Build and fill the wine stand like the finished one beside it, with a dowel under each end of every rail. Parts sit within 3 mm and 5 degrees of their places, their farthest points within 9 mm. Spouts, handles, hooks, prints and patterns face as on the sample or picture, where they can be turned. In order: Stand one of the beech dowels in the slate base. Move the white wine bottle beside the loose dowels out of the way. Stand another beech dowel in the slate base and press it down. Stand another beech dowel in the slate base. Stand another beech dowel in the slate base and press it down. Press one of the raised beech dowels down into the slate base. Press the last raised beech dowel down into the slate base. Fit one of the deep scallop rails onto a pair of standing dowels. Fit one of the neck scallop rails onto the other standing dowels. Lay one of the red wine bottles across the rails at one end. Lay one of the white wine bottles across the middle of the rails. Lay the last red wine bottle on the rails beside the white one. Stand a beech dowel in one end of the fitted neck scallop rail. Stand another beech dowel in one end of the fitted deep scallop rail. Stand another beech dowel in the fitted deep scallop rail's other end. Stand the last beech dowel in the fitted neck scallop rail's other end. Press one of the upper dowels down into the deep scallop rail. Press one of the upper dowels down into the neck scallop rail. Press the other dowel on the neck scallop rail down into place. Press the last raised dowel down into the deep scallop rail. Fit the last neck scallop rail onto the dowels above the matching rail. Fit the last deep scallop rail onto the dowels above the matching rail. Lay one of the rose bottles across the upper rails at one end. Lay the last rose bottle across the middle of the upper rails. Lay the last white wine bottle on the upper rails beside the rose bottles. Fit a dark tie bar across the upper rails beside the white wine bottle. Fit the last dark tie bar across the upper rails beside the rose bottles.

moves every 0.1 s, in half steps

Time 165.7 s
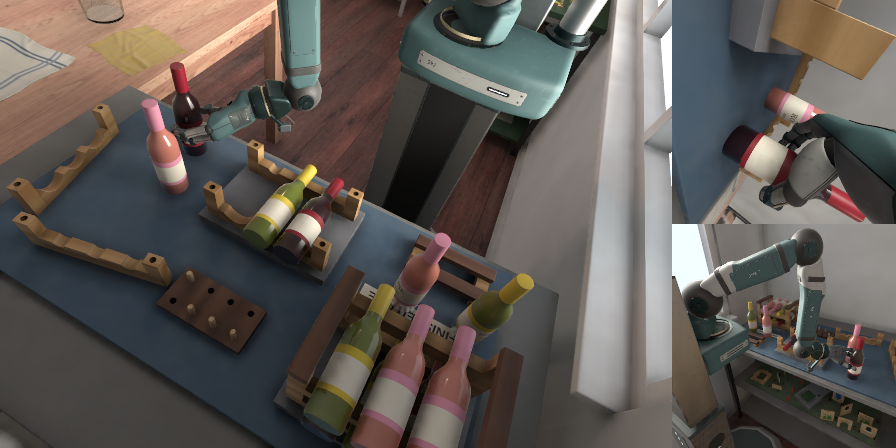C554 R444636400413532538460500408058t515510624i524583625m506584625e499526408

Rt500504500i500495500m500495500
Rt500504500i500499500m500495500
Rt500504500m500495500
Rt500504500m500501500
Rt500501500i499499500m500499500
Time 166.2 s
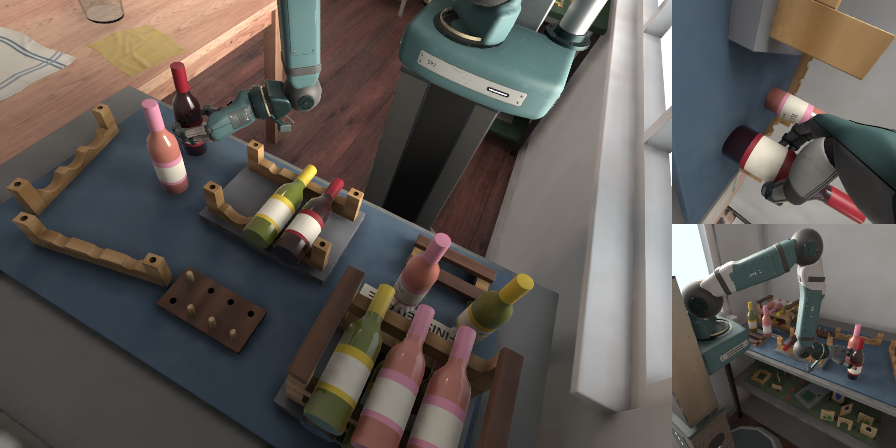C554 R444636400413533538460500408049t515515624i524580625m506579625e499526407

Rt501512499i499493500m500494499
Rt502522496i499488499m500487497
Rt502528493i499485498m500485496
hold
Rt502529493i498484497m499484496
Rt502528493
hold
R500498500
R500488500
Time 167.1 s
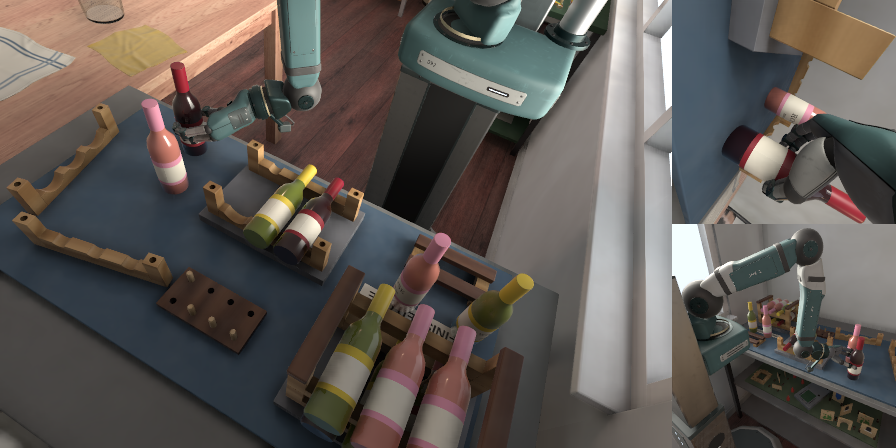C554 R444636400413533538460500408045t515517624i524578625m506577625e499526408

R500474500499500499500
R500456500488504492500
R500444500475510482500
R499436499464516474500
R500432497457520467500
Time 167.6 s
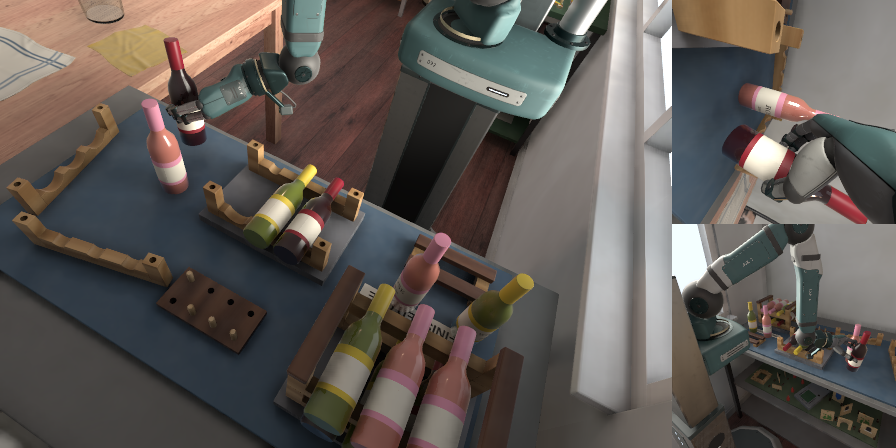C554 R444624400422551536452489413045t516517624i523578625m506577625e506512410

R504436493452524463500
R509444487451526462500
R515458481452526463500t500529492i499485497m500486496
R519470474452528463500
R524484468453530462500
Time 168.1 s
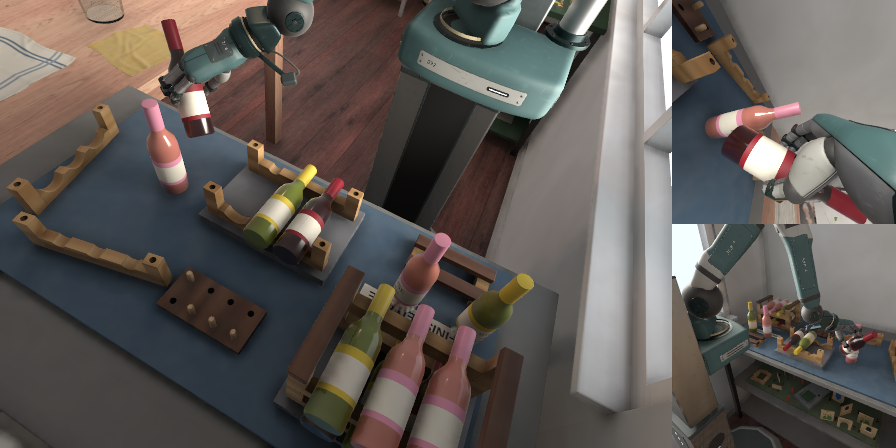C554 R448615395453585521428476435045t515517624i524577625m507577625e521493414

R530492462455530460500
R533500459456532462500
R534502458459534462500
R534506458461538460500
R535506456463540460500
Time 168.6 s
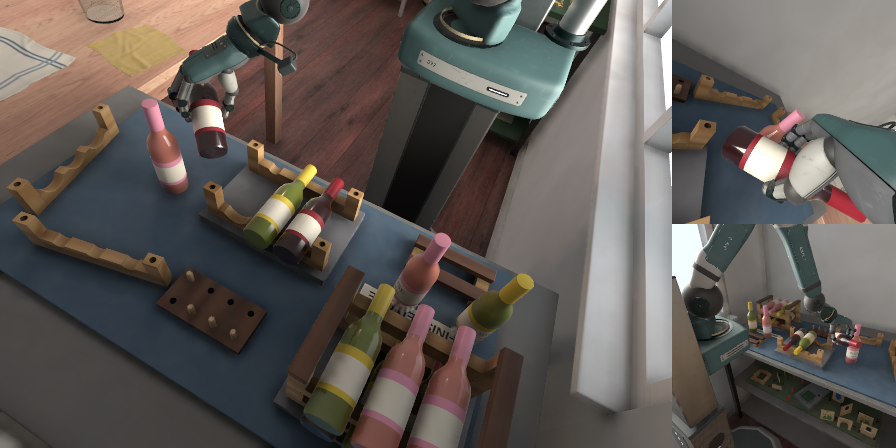C554 R458616384488599496406488469045t514517624i524577625m507577625e527489412

R535508456466542460500
R537508455469542460500
R538508456470544461500
R540508455473546461500
R541510453477550460500
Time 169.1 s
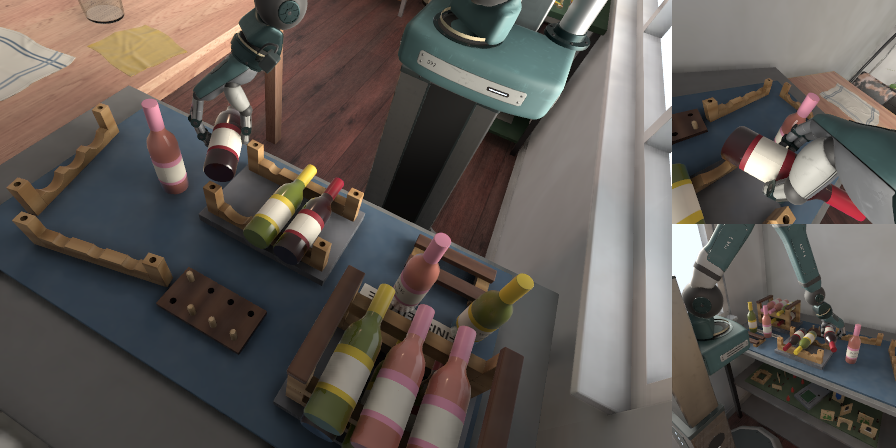C554 R469619372516594469402518507045t514517624i524577625m507577625e529489408

R541514453480550460500
R541528453485550461500
R540546455489550465500
R530562465494536475500
R516568480497520486500
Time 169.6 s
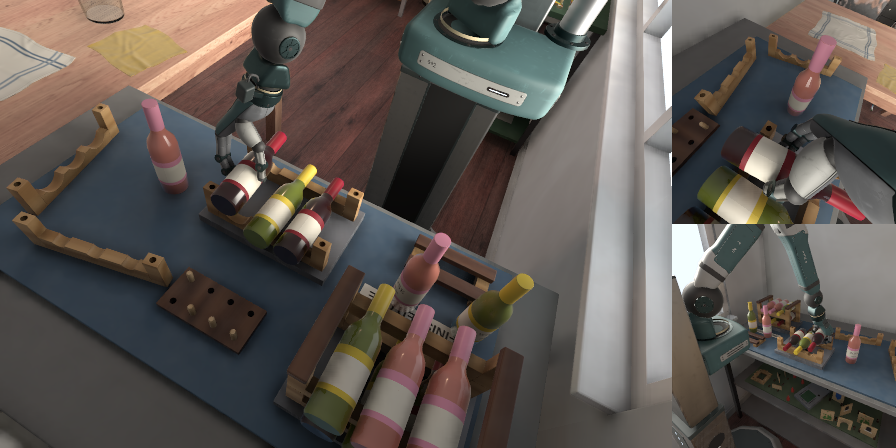C554 R478630361526583451420547538045t513517624i524577625m507577625e526494400

R507558493498508496500
R503540500499504499500
R501520501
hold
Rt504529493i499486498m499485496
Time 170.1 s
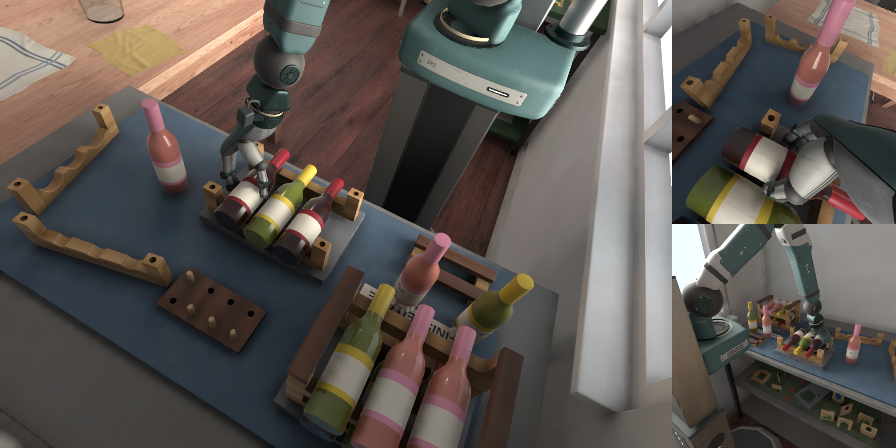C554 R479638360526583450422548540045t513517624i524577625m507577625e521501396

hold
hold
hold
R499500501499500501500
R499504501497502503500
R500508503
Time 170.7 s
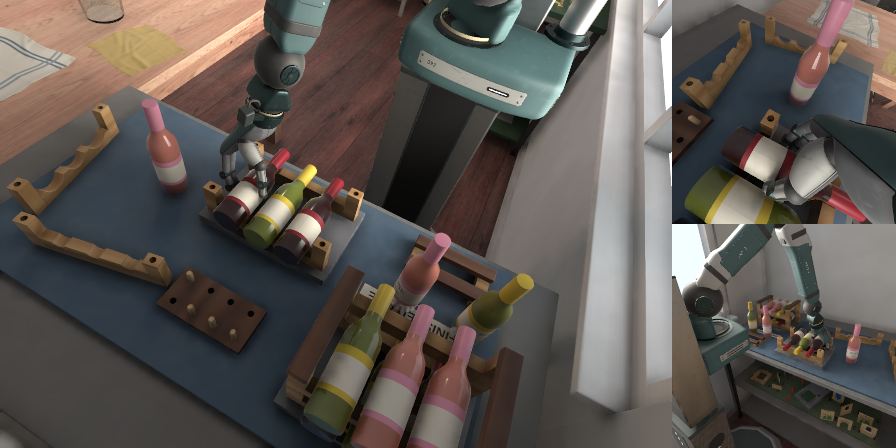C554 R478638360524583449422548540045t514517624i524577625m506577625e521501396

R501510501499502501500
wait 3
R500500500t502515497i499493499m500492498
Rt500499500i500499500m500499500
R500498500t500498500i500502500m500502500
Rt500496500i500504500m500504500
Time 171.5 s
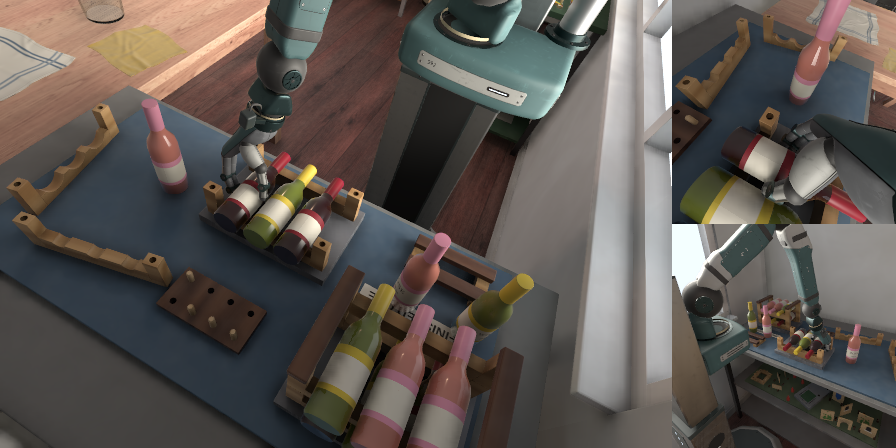C554 R478640360524582449422548541049t514515624i524579625m506579625e520502395

Rt500493500i500507500m500507500
R500500500t501494500m500506500
Rt501497500i500502500m500502500
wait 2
Rt500498500i500499500
hold
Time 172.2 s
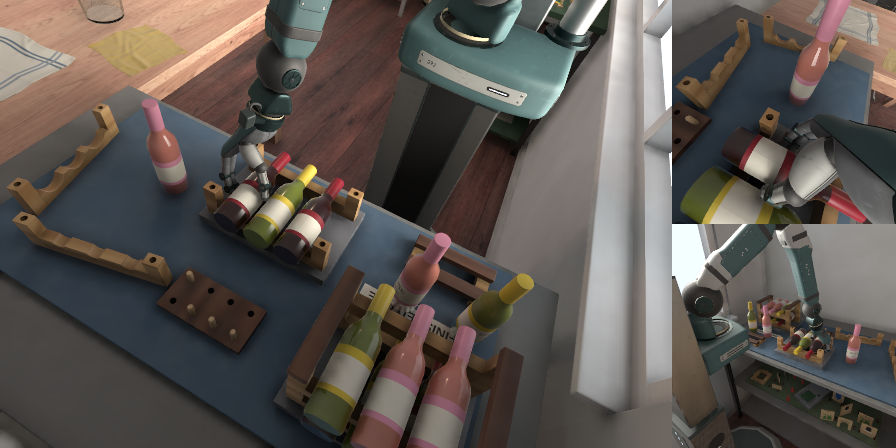C554 R478640360524582449422548541057t515511624i524583625m506584625e520502395

Rt500497500
hold
hold
Rt501496500
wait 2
R497492506500502500500
R496482513500504500500
R492470520500506500500t500498500
R489466523500506500500t499501500
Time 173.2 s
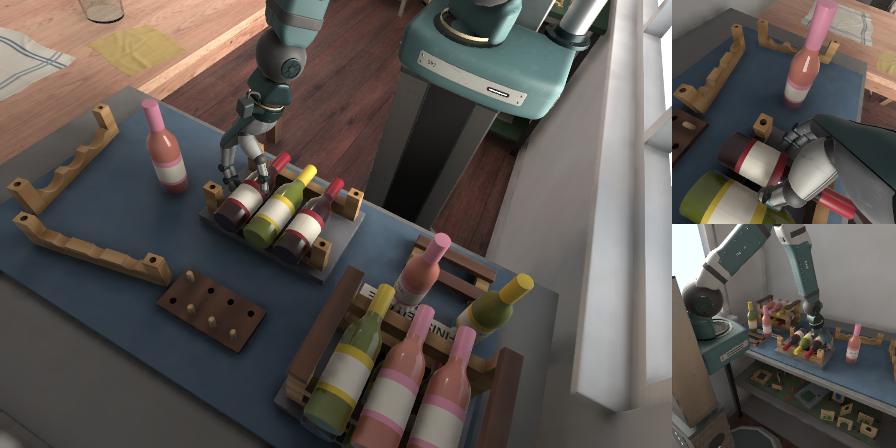C554 R477635363522582448423548543061t516508624i524583625m506584625e521500397

R491470519t499502500
R495478514500502500500
R497488509500502500500
Rt500501500
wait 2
Rt500500501i499501500m500499500
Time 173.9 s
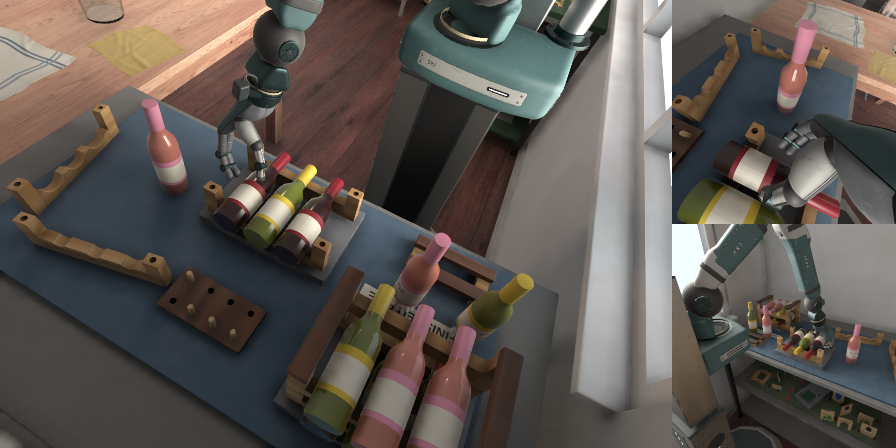C554 R476632365521582447424548544059t515510624i524583625m506584625e523496401

Rt500495501i498507501m499488496
Rt500487501i495515501m499471481
Rt500481499i494516499m499465462
Rt500483498i493514497m500473460
Rm501488472
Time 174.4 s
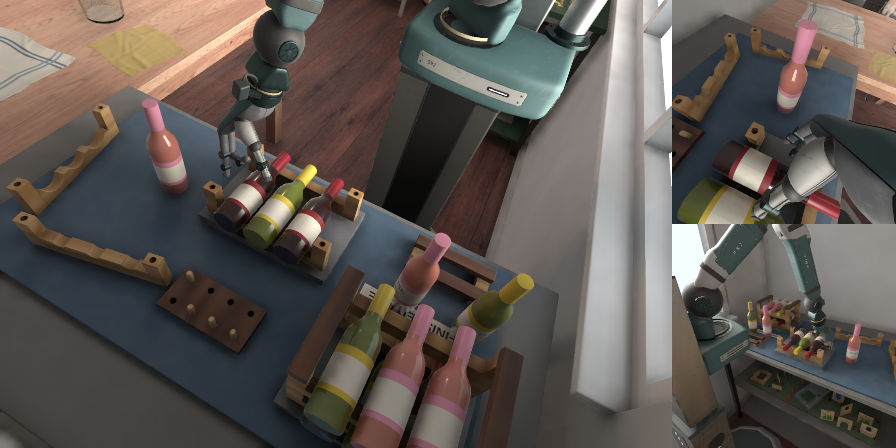C554 R476632365521582447424548544067t515492624i518600626m505547591e523496401

Ri498506498
Rm501498493
Rm500500495
R500492500501498501500t500516501i500489501
R500480500502492504500
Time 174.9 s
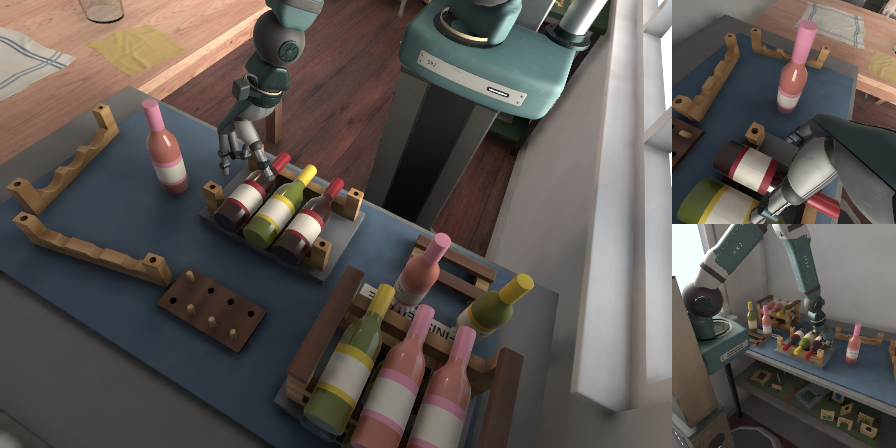C554 R476631365521583448424547544067t515491624i515603625m506544575e524496401

R498466496502484507500t500514501i500487501
R495456487505476510500t500511500i500487500
R491458478506472511500t500513500i500487500
R486470465505468513500t500513500i500488500
R483486454505468513500t500511500i500488500
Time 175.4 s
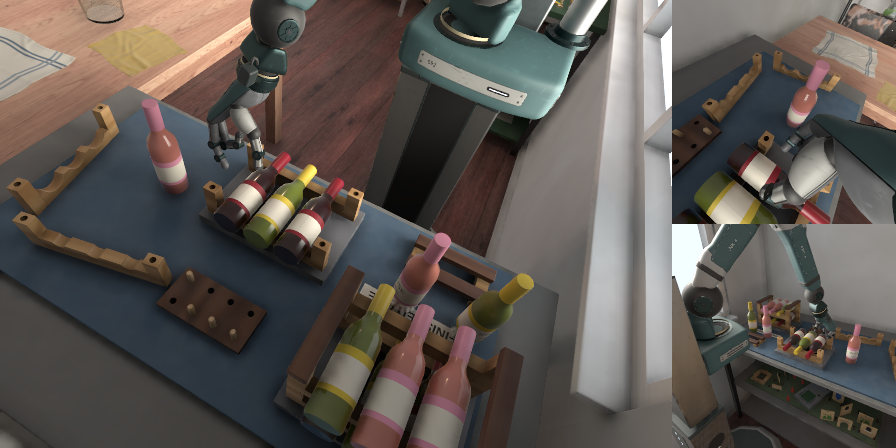C554 R474622362524586455412539528034t515514625i515581625m506544574e529491402

R481498447506468511500t500509500i500488500
R480506443506468511500t500509500i500488500
R481510441505468513500t500509500i500488500
R484510441505468513500t500509500i499495500
R484508441505470513500t500504500i500495500
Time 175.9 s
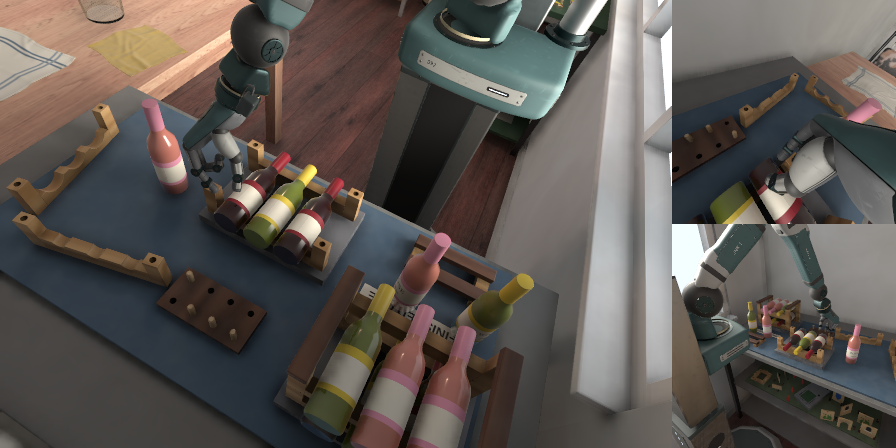C554 R470623348526591467404529503012t515527625i515565626m506544574e526496396

R485508440505470513500i500499500
R485508440505470513500t501503499i501494499m500500499
R488510440505470513500t500501500i500499500m501500500
R491510439503470514500t500506498i500494498m500500499
R491508439503470514500t500501500i500501500m500500501
